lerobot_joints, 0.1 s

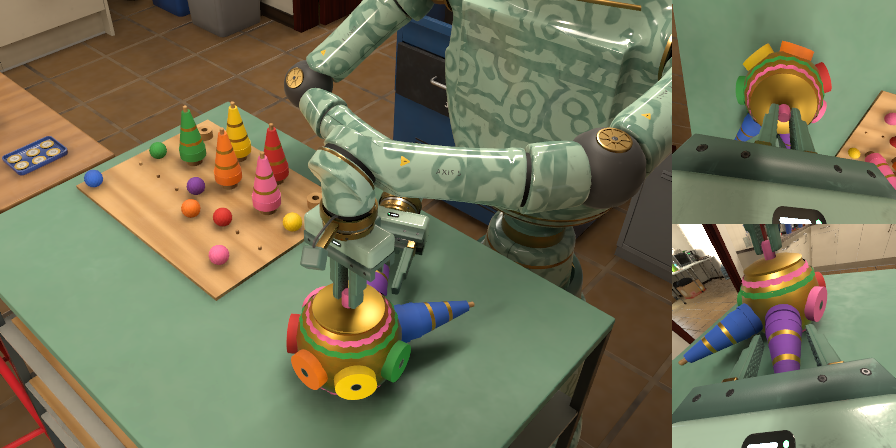R joints 47 33 -89 117 -13 -72 -74, 464 -25 926, 88 39 -27, 41 -91 1, 60. L joints 91 3 -83 56 119 -113 90, 573 23 1015, 1 0 -100, 3 -100 0, 16. Torso joints 355. Base. Camera 1050 468 1700, -54 -53 -65, -69 72 -2
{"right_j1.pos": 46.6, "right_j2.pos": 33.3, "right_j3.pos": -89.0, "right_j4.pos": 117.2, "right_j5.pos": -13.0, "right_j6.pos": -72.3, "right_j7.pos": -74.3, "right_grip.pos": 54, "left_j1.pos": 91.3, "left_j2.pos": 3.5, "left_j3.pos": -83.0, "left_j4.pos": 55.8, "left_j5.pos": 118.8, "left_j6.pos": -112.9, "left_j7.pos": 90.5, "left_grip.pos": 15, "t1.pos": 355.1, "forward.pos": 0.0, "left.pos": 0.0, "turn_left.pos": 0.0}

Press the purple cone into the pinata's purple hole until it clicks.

{"right_j1.pos": 45.5, "right_j2.pos": 35.2, "right_j3.pos": -88.9, "right_j4.pos": 121.1, "right_j5.pos": -12.4, "right_j6.pos": -74.5, "right_j7.pos": -75.0, "right_grip.pos": 61, "left_j1.pos": 91.1, "left_j2.pos": 3.4, "left_j3.pos": -83.1, "left_j4.pos": 55.5, "left_j5.pos": 119.0, "left_j6.pos": -113.0, "left_j7.pos": 90.5, "left_grip.pos": 0, "t1.pos": 354.9, "forward.pos": 0.0, "left.pos": 0.0, "turn_left.pos": 0.0}
